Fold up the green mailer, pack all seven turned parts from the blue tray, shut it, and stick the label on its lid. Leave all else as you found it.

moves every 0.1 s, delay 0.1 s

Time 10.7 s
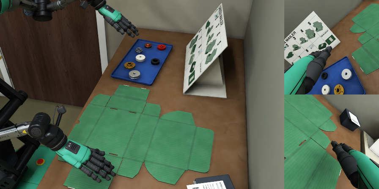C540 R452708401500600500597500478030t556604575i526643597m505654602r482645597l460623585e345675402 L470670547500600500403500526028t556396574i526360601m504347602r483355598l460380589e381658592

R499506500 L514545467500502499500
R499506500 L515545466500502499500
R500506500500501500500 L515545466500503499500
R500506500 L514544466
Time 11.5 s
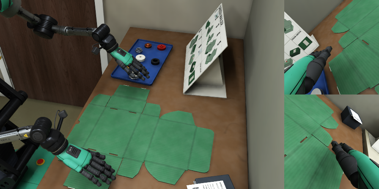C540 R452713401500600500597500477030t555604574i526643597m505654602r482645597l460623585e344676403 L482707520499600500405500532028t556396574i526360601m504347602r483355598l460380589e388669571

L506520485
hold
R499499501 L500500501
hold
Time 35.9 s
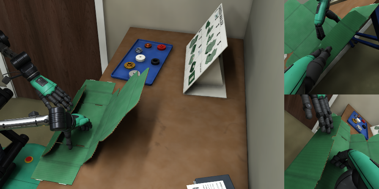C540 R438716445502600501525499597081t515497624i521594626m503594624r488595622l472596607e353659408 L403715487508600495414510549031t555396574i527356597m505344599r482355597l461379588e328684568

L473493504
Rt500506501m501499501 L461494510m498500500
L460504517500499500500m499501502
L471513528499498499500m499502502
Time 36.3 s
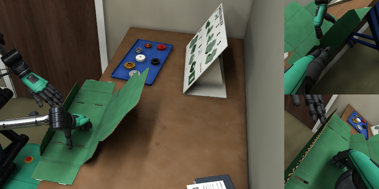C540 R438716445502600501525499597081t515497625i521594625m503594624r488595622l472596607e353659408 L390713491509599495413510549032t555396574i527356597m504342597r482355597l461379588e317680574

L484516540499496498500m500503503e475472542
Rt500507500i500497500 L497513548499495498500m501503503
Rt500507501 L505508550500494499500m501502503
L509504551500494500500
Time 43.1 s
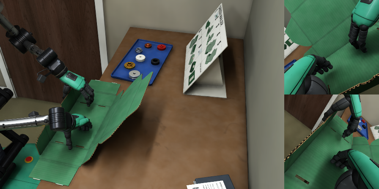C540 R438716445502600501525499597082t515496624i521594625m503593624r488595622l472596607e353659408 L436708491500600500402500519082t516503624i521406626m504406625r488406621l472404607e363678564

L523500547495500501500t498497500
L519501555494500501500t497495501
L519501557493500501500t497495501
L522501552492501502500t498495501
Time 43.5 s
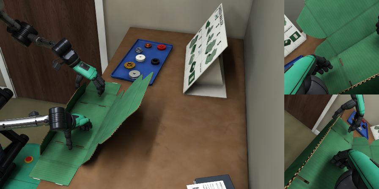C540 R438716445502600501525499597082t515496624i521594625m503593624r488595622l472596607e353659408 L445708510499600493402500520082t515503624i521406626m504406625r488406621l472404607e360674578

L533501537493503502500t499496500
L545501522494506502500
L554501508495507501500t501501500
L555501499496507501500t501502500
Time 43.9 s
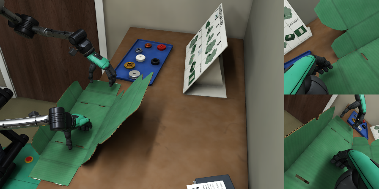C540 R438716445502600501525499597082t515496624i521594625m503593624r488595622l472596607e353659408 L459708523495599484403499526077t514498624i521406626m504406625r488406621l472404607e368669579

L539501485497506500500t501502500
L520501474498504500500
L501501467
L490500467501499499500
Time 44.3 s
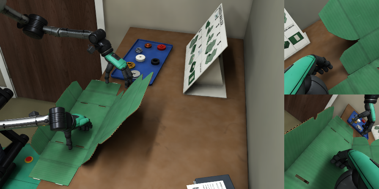C540 R438716445502600501525499597082t515496624i521594625m503593624r488595622l472596607e353659408 L473708517493598480405500533079t515500624i521406626m504406625r488406621l472404607e377667570

L476501476502497499500
L466502486502496499500
L461502493503496500500
L460501491504495500500i501501500
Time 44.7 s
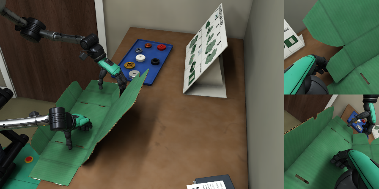C540 R438716445502600501525499597082t515496624i521594625m503593624r488595622l472596607e353659408 L462708509496598482404501528080t515500624i520405625m504406625r488406621l472404607e369672572

L463501483505494499500
L468501474507494499500
L476501467509496499500i501501500
L484501463511498499500e509504473
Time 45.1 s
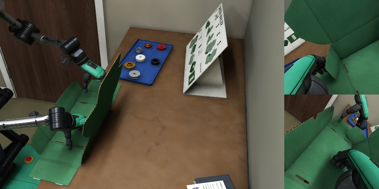C540 R438716445502600501525499597082t515496624i521594625m503593624r488595622l472596607e353659408 L448708502499599489402501520080t515500624i521405625m504406625r488406621l472404607e364676569

L496501464509500499500
L507500469506500499500
L515500475i501500501
L520500478
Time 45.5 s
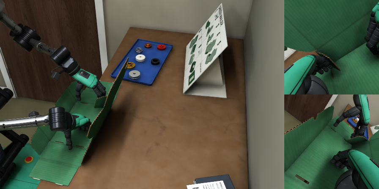C540 R438716445502600501525499597082t515496624i521594625m503593624r488595622l472596607e353659408 L447708489501600500402501518079t515500624i521406625m504406625r488406621l472404607e370676557

L520501480
L518500483
L511500490
L503499497i500498499
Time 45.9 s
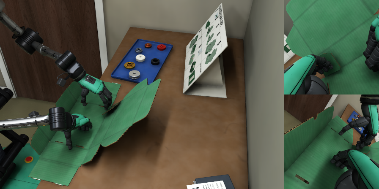C540 R438716445502600501525499597082t515496624i521594625m503593624r488595622l472596607e353659408 L454708481500600500402500519079t515500624i522407626m504406625r488406621l472404607e374673550

L492496503
L484490506
L478482508500501500500
L476474510500503501500
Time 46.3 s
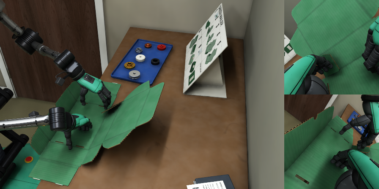C540 R438716445502600501525499597082t515496624i521594625m503593624r488595622l472596607e353659408 L449705483501600500402501519080t515500624i521405625m504406625r488406621l472404607e372675553

L479464509500505501500
L484457509501507501500
L489455510501508501500i500501500e511491512
L491458516500509501500
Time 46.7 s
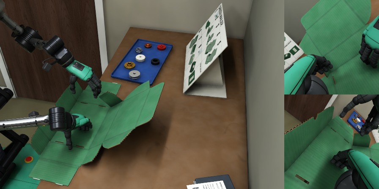C540 R438716445502600501525499597082t515496624i521594625m503593624r488595622l472596607e353659408 L441690487501600500403501526080t515500624i521405625m504406625r488406621l472404607e372673559

L494473531500507501500
L497487547500505501500
L500498557500504501500
L500503560500504501500
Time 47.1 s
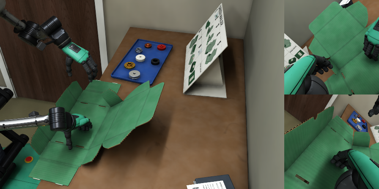C540 R438716445502600501525499597082t515496624i521594625m503593624r488595622l472596607e353659408 L438680501501600500406501535079t515500624i521406625m504406625r488406621l472404607e369671573

L498512556500504501500
L496521550501505500500
L494535540501505500500
L492543531500505501500
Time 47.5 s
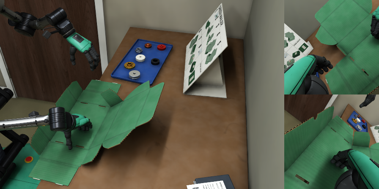C540 R438716445502600501525499597082t515496624i521594625m503593624r488595622l472596607e353659408 L437686523501600500409501541079t515500624i521406625m504406625r488406621l472404607e356669590

L494532518
L498513507
hold
hold
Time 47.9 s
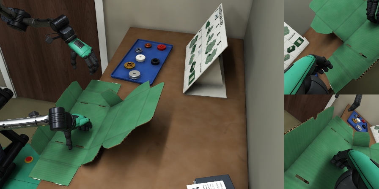C540 R438716445502600501525499597082t515496624i521594625m503593624r488595622l472596607e353659408 L434696530500600500410500544079t515500624i521406625m504406625r488406621l472404607e350668593

L493514501497492491500t500497500i500504500m500503500r500503500l500502501
L485527503494486483500t500491500i500509500m500508500r500509500l500507503
L482532499493486480500t500488500i500513500m500512500r500512500l500511502
L488529492494489482500t500488500i500512500m500512500r500512500l500511501
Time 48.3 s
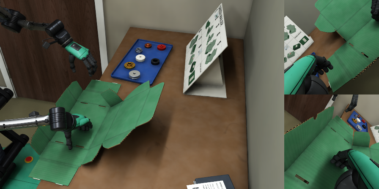C540 R438716445502600501525499597083t515496624i521594625m503593624r488595622l472596607e353659408 L431703530515599495407516532068t515495624i521413625m504412625r488412622l472409609e333672592

L492522479496494487500t500497500i500502500m500501500r500506500l500506500
L495515471498498492500t501486499i499507500m500503500r500504500l500504500
L499507468499500496500t500498500i500502500m500504500
L503504472499500498500t500498500i500502500m500502500
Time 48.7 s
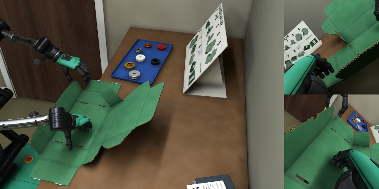C540 R438716445502600501525499597082t515496624i521594625m503593624r488595622l472596607e353659408 L429710522532594492409533524047t515482624i521422625m504419625r488421622l472419609e323679581

L512501480500500499500m500503500
L520501487
L525499490501500503500
L525498490501500506500
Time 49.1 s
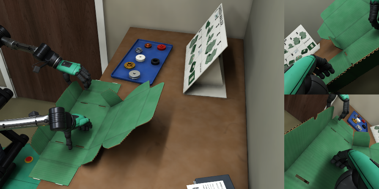C540 R438716445502600501525499597083t515496624i521594625m503593624r488595622l472596607e353659408 L434711514533594492409534524046t515483624i521423625m504423625r488422622l472420609e330682574

L524497488502500508500
L521498485502500508500
L519498481502500509500
L515498480502500509500
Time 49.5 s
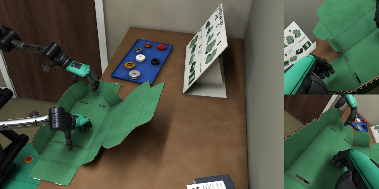C540 R438716445502600501525499597083t515496624i521594625m503593624r488595622l472596607e353659408 L442710509522597494406523525047t514485624i521422625m504423625r488422622l472420609e344683568

L509498485502500506500
hold
Lt501499500
hold
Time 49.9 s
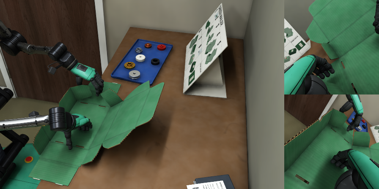C540 R438716445502600501525499597083t515496624i521594625m503593624r488595622l472596607e353659408 L445709504515599496405516525046t514484624i521422625m504423625r488422622l472420609e348683564

Lt501499500
hold
L500500496501500502500
L496500483502500506500
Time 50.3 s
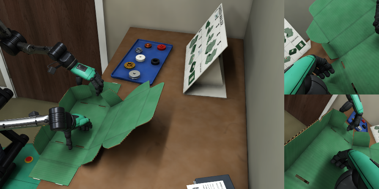C540 R438716445502600501525499597083t515496624i521594625m503593624r488595622l472596607e353659408 L445709504515599496404515525046t515483624i521422625m504423625r488422622l472420609e349683564

L492499471503500510500
L489498466503500510500e518498478
L487498469502500508500e517496488
L483499476501500505500t502500500e508498493
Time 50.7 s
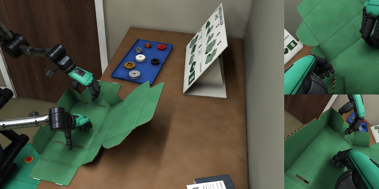C540 R438716445502600501525499597083t515496624i521594625m503593624r488595622l472596607e353659408 L440708493503600500403503526045t514483624i521422625m504423625r488422622l472420609e355682556

L480500482e497502494
L478501485e492503497
L480501488e495501501
L487501492t501502501e498500502
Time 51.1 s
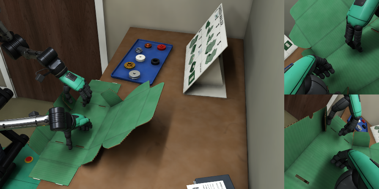C540 R438716445502600501525499597083t515496624i521594625m503593624r488595622l472596607e353659408 L431708486501600500403501526045t516482624i521422625m504423625r488422622l472420609e353683555

Le500500501
L502501502
L510501507t501503500
L519501514
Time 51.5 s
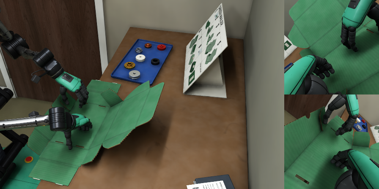C540 R438716445502600501525499597083t515496624i521594625m503593624r488595622l472596607e353659408 L431708486501600500403501526046t516483625i521422625m504423625r488422622l472420609e354683556

L525501520t500502500
L524500525t499501500
L520499529
L515498533t499500500
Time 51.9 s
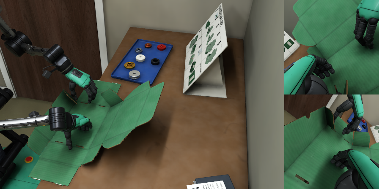C540 R438716445502600501525499597083t515496624i521594625m503593624r488595622l472596607e353659408 L440708496501600500403501526047t516485625i521422625m504423625r488422622l472420609e357681561

L510496537500502500500t499499500
L504493544500507501500
L500489550500511501500
L497486553500513500500
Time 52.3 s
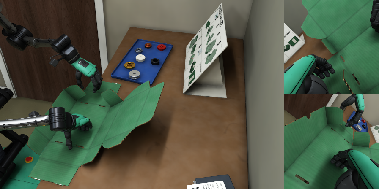C540 R438716445502600501525499597083t515496624i521594625m503593624r488595622l472596607e353659408 L441705514500600500406500534046t515484625i521422625m504423625r488422622l472420609e355678574

L497486547500513500500
L499491528
hold
hold
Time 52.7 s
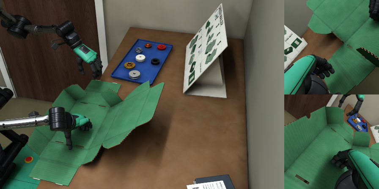C540 R438716445502600501525499597083t515496624i521594625m503593624r488595622l472596607e353659408 L440701527501600500411501545046t515484625i521422625m504423625r488422622l472420609e352673585

hold
L501501500t501499500i500499500
Lt522494500i501485500m500492502r500499500
Lt545469491i502464493m500476503r499488501l498495499
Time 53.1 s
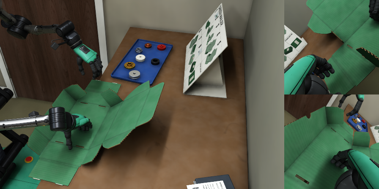C540 R438716445502600501525499597083t515496624i521594625m503593624r488595622l472596607e353659408 L440701527500600500411500545048t521483625i521418626m504421626r488421622l472420609e352673585

Lt550447474i504448481m500445492r498467498l495485496
Lt529434459i504456477m500442482r496450487l490468486
Lt495439457i503475483m501460481r496451477l490466480
Lt484462472i501490491l494479485
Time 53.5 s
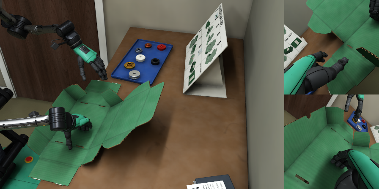C540 R438716445502600501525499597083t515496624i521594625m503593624r488595622l472596607e353659408 L440701527500600500411500545037t571412584i526363604m504358613r484370610l463388597e352673585

Lt486485490i501494493m500490490r499487488
Lt493497500m500492492r499495495l499495495
L495503501500501500500t497499501
L476512504500502499500i500499499
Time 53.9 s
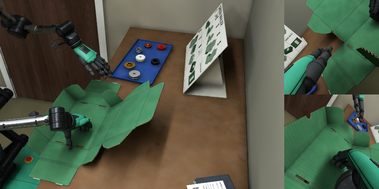C540 R438716445502600501525499597083t515496624i521594625m503593624r488595622l472596607e353659408 L439701527501600500411501545029t556397575i527357597m504347602r482355598l460378586e351673586

L457521507499502498500l500498498
L447526508499502498500t501500500
L446526508499502498500l500499498
L447526508499502498500t499500500
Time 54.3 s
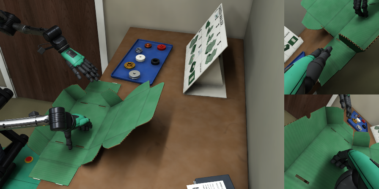C540 R438716445502600501525499597083t515496624i521594625m503593624r488595622l472596607e353659408 L420711530504600498412504548030t557397575i527357597m504347602r482355598l460377585e330671594

L450528508498503498500
L460534505498503498500l500499499
L474540501498503498500
L493541497498503497500t501500500
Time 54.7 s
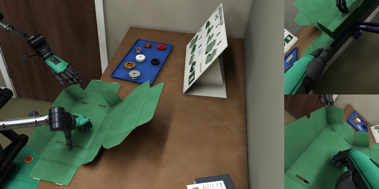C540 R438716445502600501525499597083t515496624i521594625m503593624r488595622l472596607e353659408 L403724532508600495414509551029t555396575i527357597m504347602r482355598l460377586e312665596

L507536494498503497500l499499498
L520522493499503498500
L525508493499503499500
L525498493499502499500l500499499
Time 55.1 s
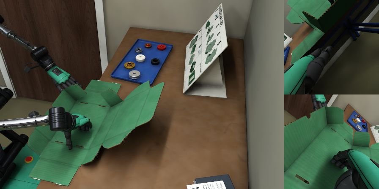C540 R438716445502600501525499597083t515496624i521594625m503593624r488595622l472596607e353659408 L409734529511599493417513554030t556396575i527357597m504347602r482355598l460378587e318669594

L520492495500502499500
L513482496500503500500l500498498
L508474498501503502500l500498498
L504469498502504504500
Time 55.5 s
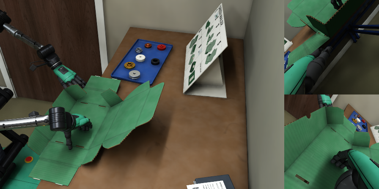C540 R438716445502600501525499597083t515496624i520594625m503593624r488595622l472596607e353659408 L415728528510599493419513557029t556396575i527357597m505349604r482355598l460376585e325668596

L504467497504505505500m499498497
L504467495505507507500i500499500m499497496
L505468494506509508500i501497497l500501500
L507471494507514507500i501497496m500499499
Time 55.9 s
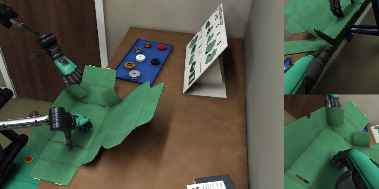C540 R438716445502600501525499597083t515496624i521594625m503593624r488595622l472596607e353659408 L415715527501600500424500565029t556396575i525359601m504346601r482355598l460376584e335665600

L510475495507519507500i502497496m500500501l500501501
L514481497506522506500i503495494m500501501
L517485498505523504500
L519488497504523503500i504494492
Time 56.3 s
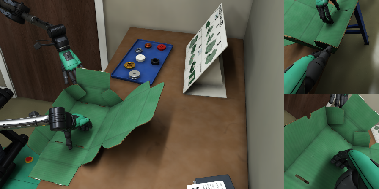C540 R438716445502600501525499597083t515496624i521594625m503593624r488595622l472596607e353659408 L420707526494599511446488584028t556396575i525360601m504347602r482355598l460377585e351661600

L521491497503523503500i504495493
L522494497502523502500i503495493
L522498501501521501500i503495492
L519502511500515500500i502495492
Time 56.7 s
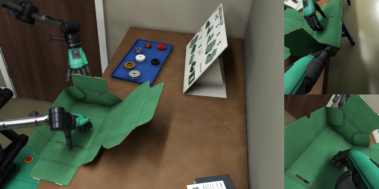C540 R438716445502600501525499597083t515496624i521594625m503593624r488595622l472596607e353659408 L428704526496598517476483595029t556396575i527358599m504347602r482355598l460377585e363660595

L517504524500509500500i502495492
L514504539500504500500i501496493
L513502549500502500500i500496492
L512500555i500495492
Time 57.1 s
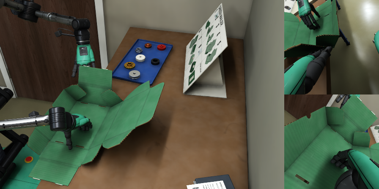C540 R438716445502600501525499597083t515496624i521594625m503593624r488595622l472596607e353659408 L434705540498599517485483597031t556396575i529354594m504347602r482355598l460377585e363656598

L510498550i498500500
L506499530i498503505
L503500511
hold
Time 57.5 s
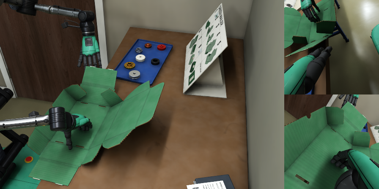C540 R438716445502600501525499597083t515496624i521594625m503593624r488595622l472596607e353659408 L436705554498599517485483597030t556396575i527355595m504347602r482355598l460377585e361653603

Li500501501
L501501499t501500500i500501501
Lt518513505i499503503m500502502
Lt530543520i497507506m500507504r502503502l501500500
Lt517576535i495511508m500512505r503506504l504499499
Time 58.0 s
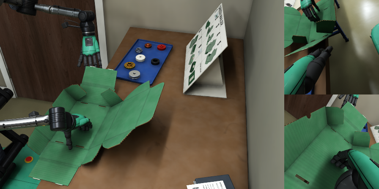C540 R438716445502600501525499597083t515496624i521594625m503593624r488595622l472596607e353659408 L436705554498599517485483597035t566403577i526358598m504348603r482355598l460377585e361653603

Lt478598536i496510507m500516504r504511505l507498499
Lt437596514m500514502r503507503l507498498
Lt443564497i499503502m500509500l505499499
Lt465532489r501503501
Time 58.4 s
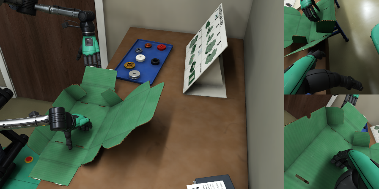C540 R438716445502600501525499597083t515496624i521594625m503593624r488595622l472596607e353659408 L436705554498599517485483597096t539517617i522369607m504368608r487366604l468375583e361653603

Lt486512492
hold
Lt497500498i500501501m500501501r500502501l501500500
L503495499498493499500t499494506i500506506m500506506r500507506l502504506
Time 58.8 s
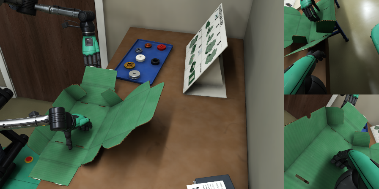C540 R438716445502600501525499597083t515496624i521594625m503593624r488595622l472596607e353659408 L436705554498599517485483597096t516536607i521370607m504370608r487369605l469375583e361653603

L506487498495482498500t499488509i500512510m500512510r500512510l503509510e489500506
L508482498494474497500t500489508i500513510m500512509r500512509l502508509
L508480498493471497500t500491505i500515509m500513508r500513509l501509508
L508478497493472496500t500495503i500507504m500510507r500506504l500510508
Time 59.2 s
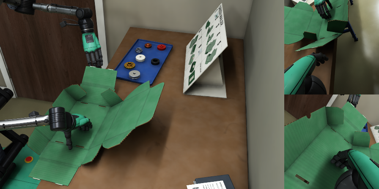C540 R438716445502600501525499597083t515496624i521594625m503593624r488595622l472596607e353659408 L438700553497599510459490591096t515525616i521383618m504382618r487382615l472384593e356652606

L507476495494473497500t500497502i500506503m500504503r500505503l500505504
L504471491495478498500t500497502m500503502r500504502l500504503
L501463485497483498500t500495503
L497462476499488499500t500498501i500501501m500503501
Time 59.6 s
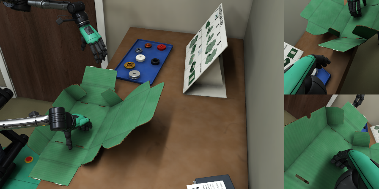C540 R438716445502600501525499597083t515496624i521594625m503593624r488595622l472596607e353659408 L440688550500600500430500571096t515519619i521391622m504389623r487389619l472392599e352649609

L494468467500492500500t500490502i500508503m500506501
L490482458501495502500t500498501i500499500m499500500
L488494451501497502500t500492502i500502500m500501500
L487502446501498502500t500503500i500496499m500497500
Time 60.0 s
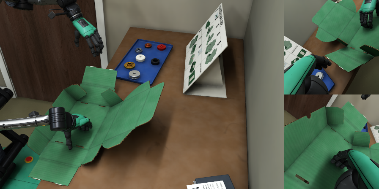C540 R438716445502600501525499597083t515496624i521594625m503593624r488595622l472596607e353659408 L436677536499600501423499563096t515513622i521393623m504392624r487390620l472392600e359651605

L487505444501498502500
L486507444
L486509445501499501500
L484513447501499501500
